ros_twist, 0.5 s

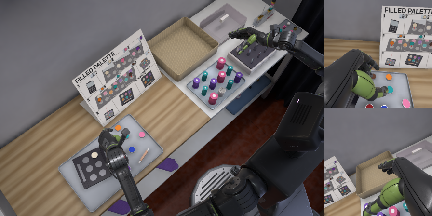R 504 -305 295, 41 75 -52, 86 -51 -7, 96, tips 15 -12 123, 21 106 124, 4 106 125, -13 107 122, -28 104 102. L 560 360 183, 22 -57 -79, -93 -36 0, 28, tips 15 -17 125, 15 -77 126, 6 -44 74, -10 -40 66, -21 -39 59. Base. Camera 72 558 1378, 33 -32 -89, -67 -74 1

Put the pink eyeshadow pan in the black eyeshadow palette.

right_twist: {linear: {x: 0.000, y: -0.001, z: 0.000}, angular: {x: 0.00, y: 0.00, z: 0.00}}
right_gripper: {position: 0.096}
right_thumb: {thumb_x: 0.000, thumb_y: 0.000, thumb_z: 0.000}
right_index: {index_x: 0.000, index_y: 0.000, index_z: 0.000}
right_middle: {middle_x: 0.000, middle_y: 0.000, middle_z: 0.000}
right_ring: {ring_x: 0.000, ring_y: 0.000, ring_z: 0.000}
right_little: {little_x: 0.000, little_y: 0.000, little_z: 0.000}
left_twist: {linear: {x: -0.065, y: -0.172, z: -0.133}, angular: {x: 0.00, y: 0.00, z: -0.17}}
left_gripper: {position: 0.028}
left_thumb: {thumb_x: 0.000, thumb_y: 0.000, thumb_z: 0.000}
left_index: {index_x: 0.000, index_y: 0.000, index_z: 0.000}
left_middle: {middle_x: 0.000, middle_y: 0.000, middle_z: 0.000}
left_ring: {ring_x: 0.000, ring_y: 0.000, ring_z: 0.000}
left_little: {little_x: 0.000, little_y: 0.000, little_z: 0.000}
cmd_vel: {linear: {x: 0.000, y: 0.000}, angular: {z: 0.000}}
